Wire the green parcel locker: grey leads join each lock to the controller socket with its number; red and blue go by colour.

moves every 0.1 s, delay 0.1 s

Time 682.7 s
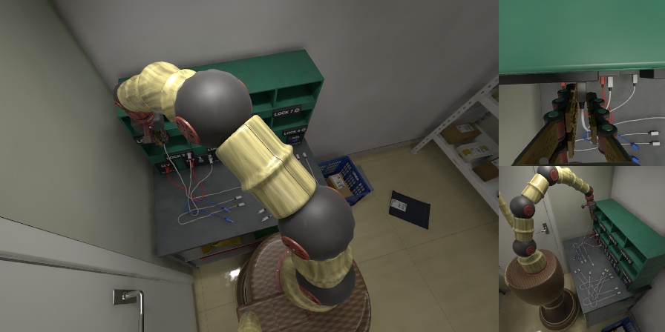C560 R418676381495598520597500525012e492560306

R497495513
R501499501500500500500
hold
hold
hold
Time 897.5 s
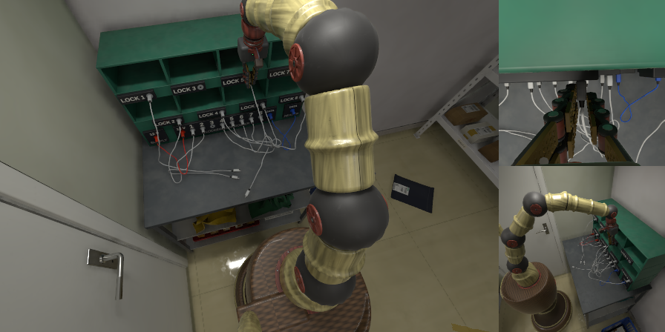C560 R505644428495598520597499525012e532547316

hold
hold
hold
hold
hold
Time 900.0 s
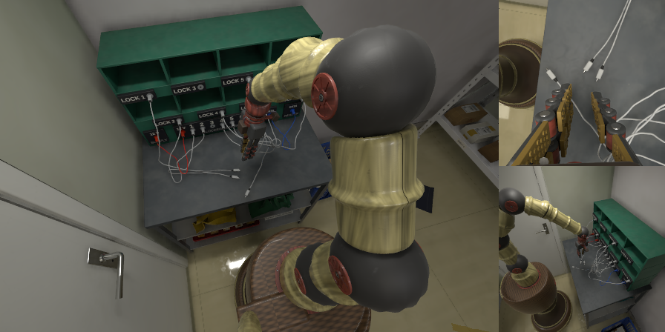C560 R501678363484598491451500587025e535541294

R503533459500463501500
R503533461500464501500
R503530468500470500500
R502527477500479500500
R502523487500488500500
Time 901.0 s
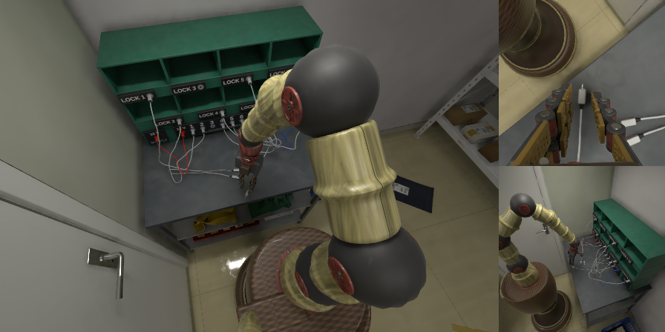C560 R501703343493598483407500537025e529549300

hold
R503506503501502500500
R504514506502504500500
R506523509504506499500
R506526510505507499500
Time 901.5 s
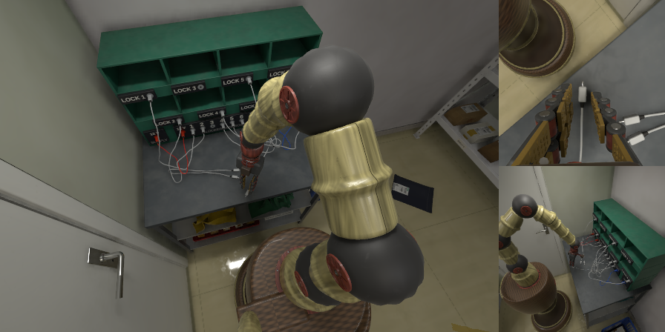C560 R502707345493599485409500540025e528550303

R505524507503505499500
R503519503502503499500
R502515501
R501513498501500500475
R501507499
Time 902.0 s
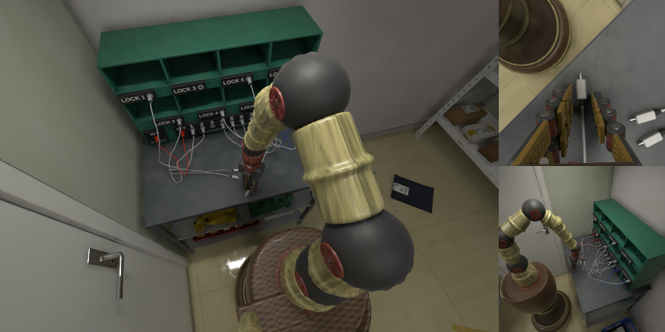C560 R504720347494599489411500546025e525558310

hold
hold
hold
hold
hold
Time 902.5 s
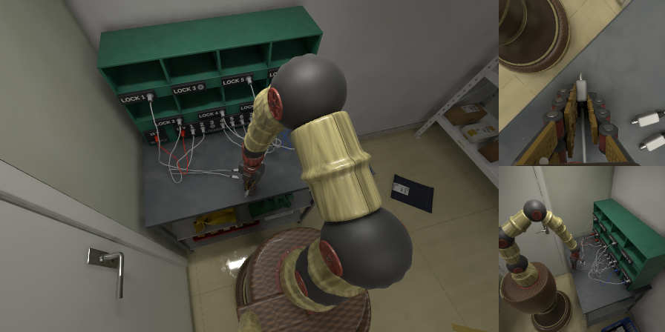C560 R504720347494599489411499546013e525558311

hold
hold
hold
R501497499
R501491499
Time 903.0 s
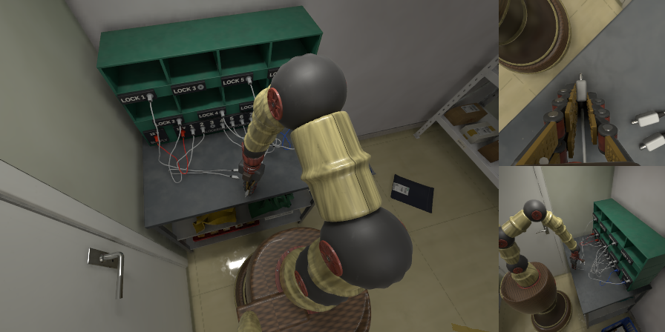C560 R504720347494599489411499546012e525558311

R502482500500501500500
R506470503499506501500
R511461506499513501500
R519453511499523501500
R526448516498530500500
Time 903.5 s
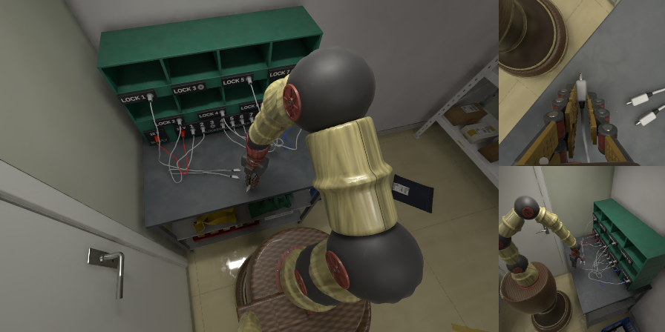C560 R508705350490599490421498561012e532549301

R532447521498534501500
R536451524498535501500
R541457526498535501500
R544462529498535501500
R546465532499535501500
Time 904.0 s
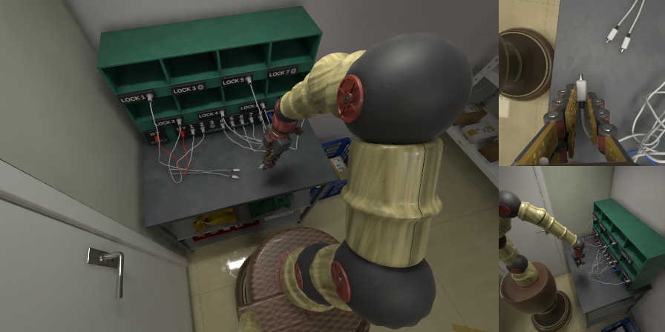C560 R524683360483598495464499593012e542541292

R546466534499535500500
R543466536499535500500
R539466540500536501500
R533466545501536501500
R527467549501536501500
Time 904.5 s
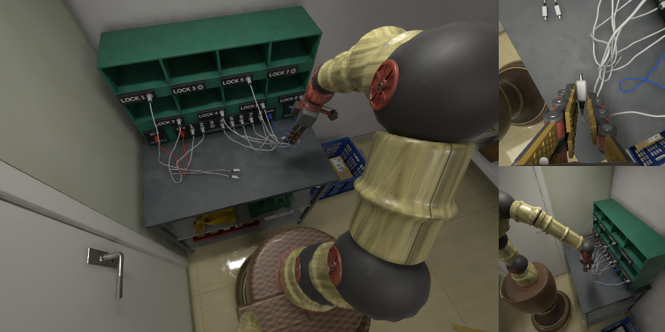C560 R545666379480598505526500597012e549538290

R521468552501535501500
R517469554501535501500
R513470555501535500500
R510472557502535500500
R505478558502534500500
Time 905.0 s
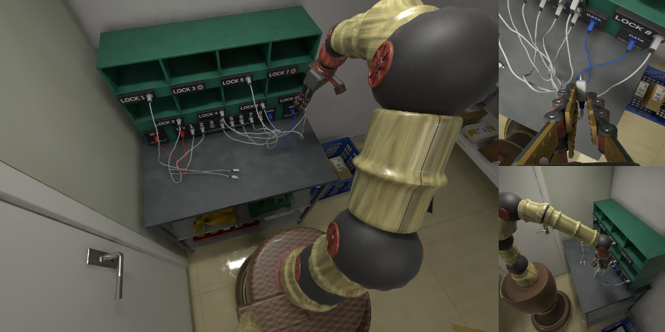C560 R555649410486597518581501558012e551540302

R501484556503531500500
R497491547503524500500
R495494536502515500500
R495496525502507500500
R495497517501502500500
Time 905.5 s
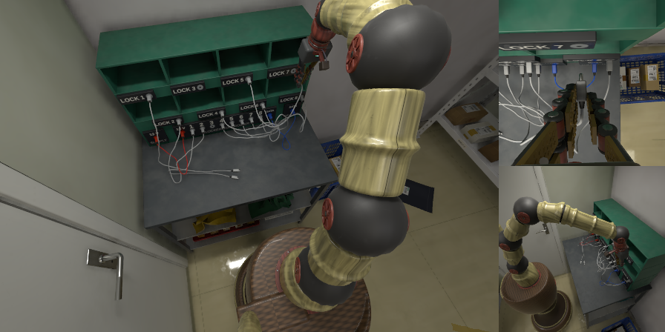C560 R555645432494597524597500525012e551546315

R497498508
hold
hold
hold
hold
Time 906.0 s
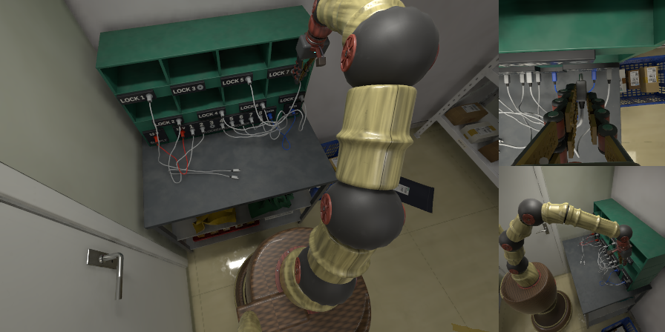C560 R554645434494597525597500525012e550547317

hold
R499499498
hold
R499498498
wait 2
R499498499
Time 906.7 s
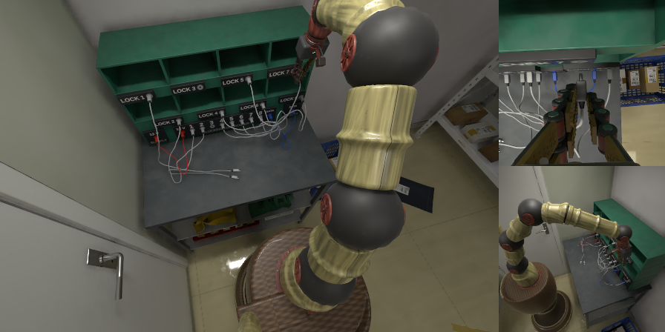C560 R554645434494597524597500525012e550547317

R498498501501500500500
R498498503501499500500
R498499504501499500500
R498499504501499500500
R497499504
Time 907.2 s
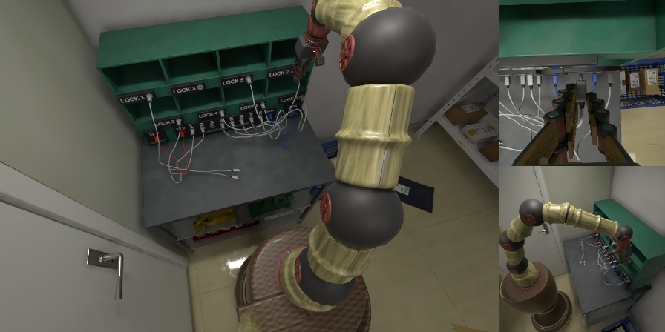C560 R553645436493597525597500526012e550548318

R498498504
R498497505501500500500
R498497505
R498497505
R497497506
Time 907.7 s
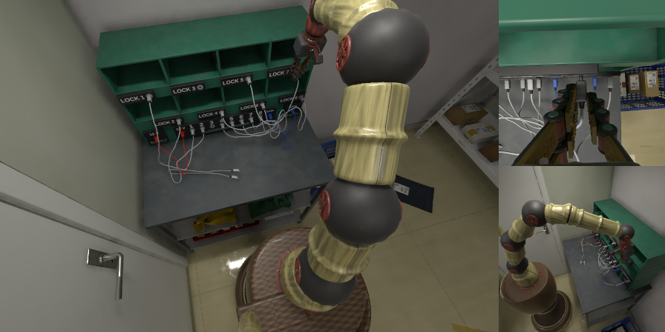C560 R552645439493597525597500526012e550549321

R497496507
R497496508
R497496509
R497495509
R496495511
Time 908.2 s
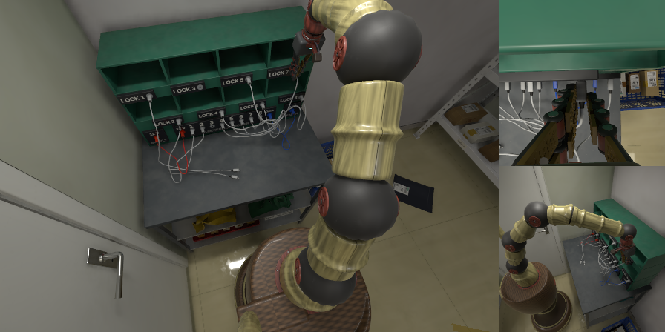C560 R552645441493597524597500526012e550551324

R495495513
R499498500501500500500
R499498500503500501500
hold
hold
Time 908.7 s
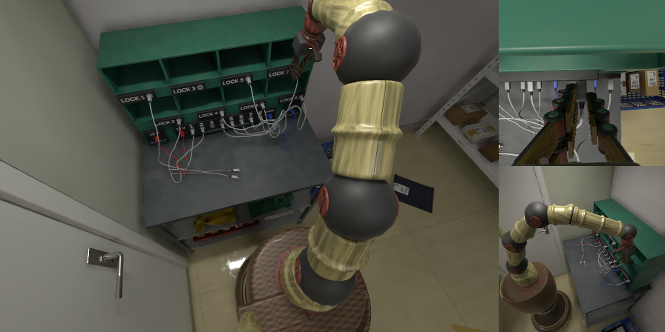C560 R552645441493597524596500526012e550551323

R499498501501500500500
hold
R499497500502500500500
R499496498
R499496497
hold
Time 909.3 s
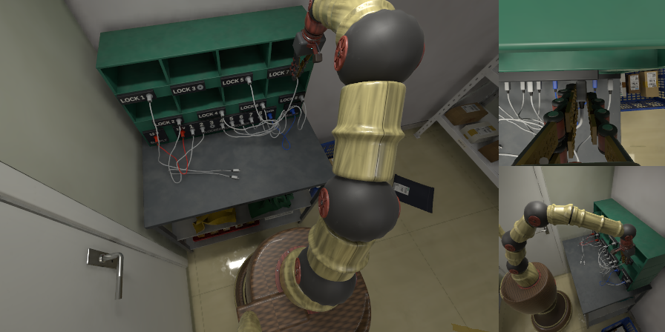C560 R552645440493597525596500526012e550550322

hold
R499496497501500500513
hold
hold
hold
hold
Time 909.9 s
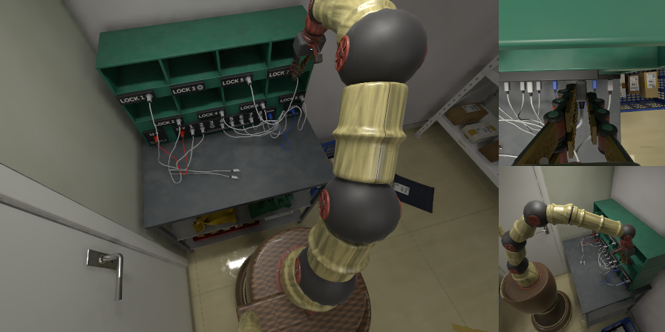C560 R552645439494596526596499526012e550549320

hold
hold
hold
R500497498
R502489492
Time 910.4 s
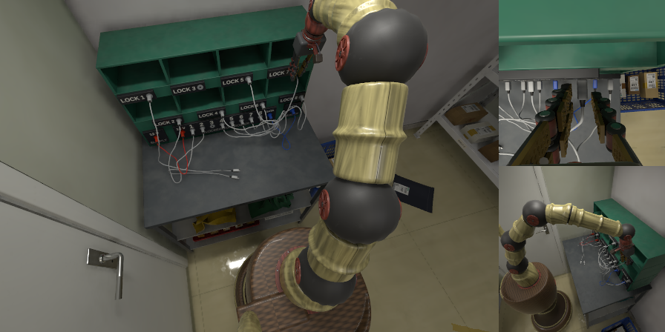C560 R552645440493596526596499526025e550549320

R503482485500501500500
R504478476500504500500
R503481465500509500500
R501492451499516500500
R497503440498523500500
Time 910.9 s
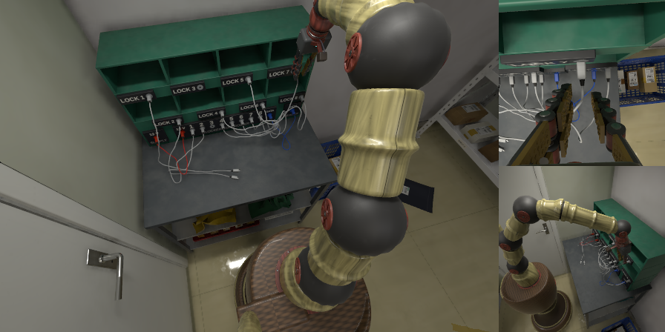C560 R553638430495596527598500520025e549543310

R493510435498527500500
R487515437498529500500
R480523441498530501500
R472529448498529501500
R466534454498528501500
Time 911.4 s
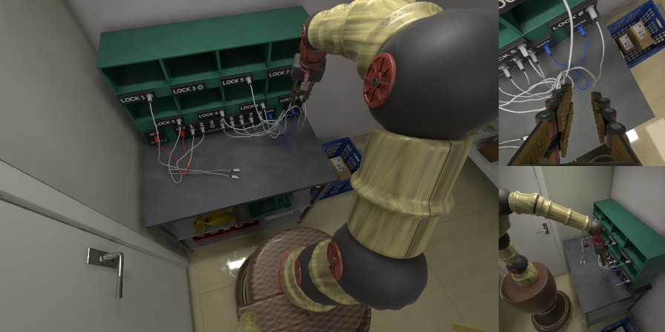C560 R548644401506597525597501474025e545535288

R463536459498528501500
R461538461498529501500
R459538465498529501500
R457539469498529502500
R455540475499529502500
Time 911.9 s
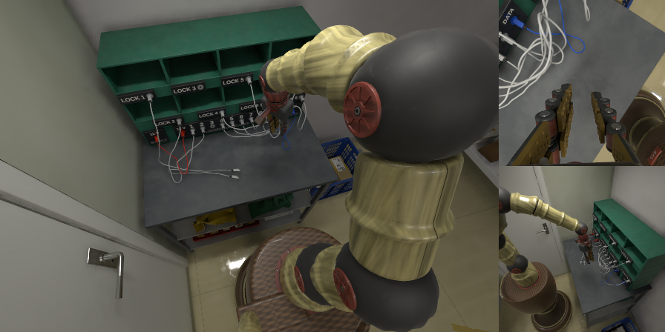C560 R527665379516597516568501427025e537538287

R453540482500529502500
R450541489500528503500
R449540495500528503500
R451540498500527503500
R456541500500524503500
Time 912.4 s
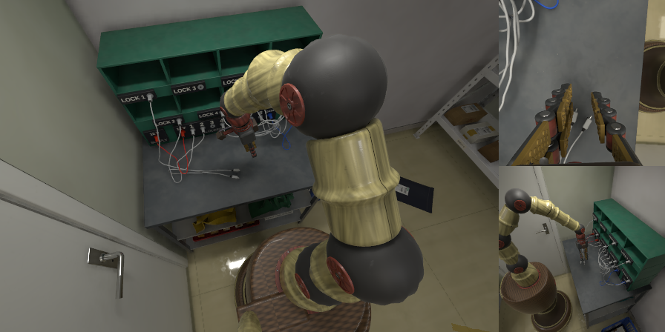C560 R501687372520598506525501403025e522548302

R467538500500519503500
R483530500
R495519500
R501508501
hold
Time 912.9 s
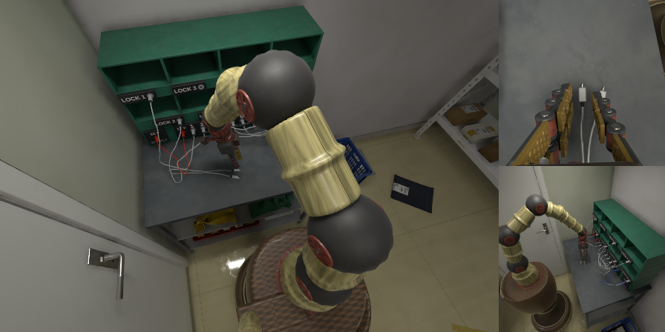C560 R490703371519598502504501400025e514557310

hold
hold
hold
R501498499500501500500
R502498500
hold
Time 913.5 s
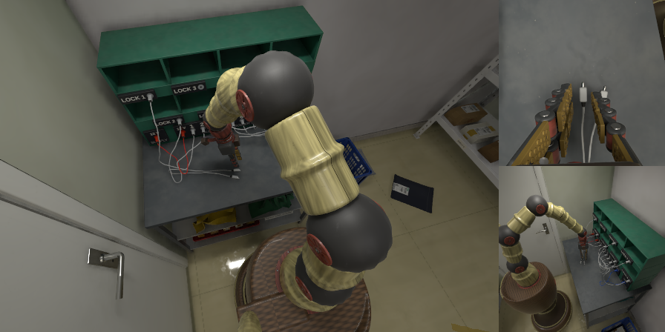C560 R490703372518598502503501400025e514557311

R502498500
hold
hold
R499504499
R495512499
R492520499
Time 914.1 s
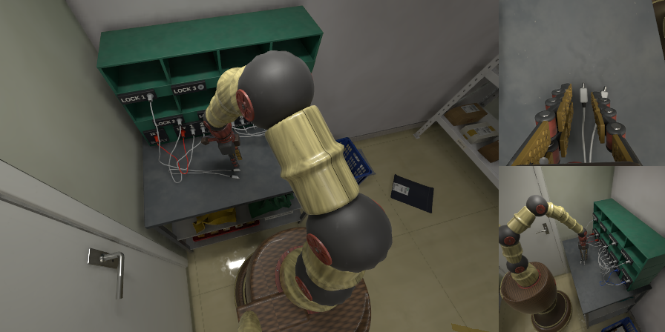C560 R490704372518598502503501400025e514558311

R490524499500501500500
R492521498
R496516498
R499511499
R501511499
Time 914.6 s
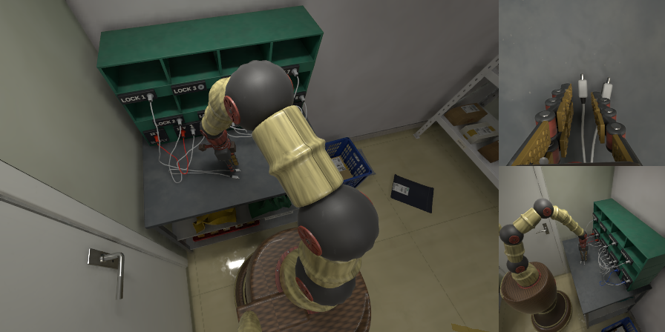C560 R486715372519598501502501400025e509564316

R501510500500500500500
R501508500500500500475
R501504499
R501500499
hold
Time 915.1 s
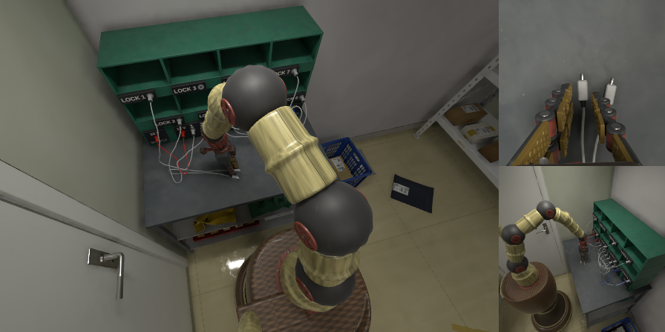C560 R486720372519598501502501400024e507568318

hold
hold
hold
hold
hold
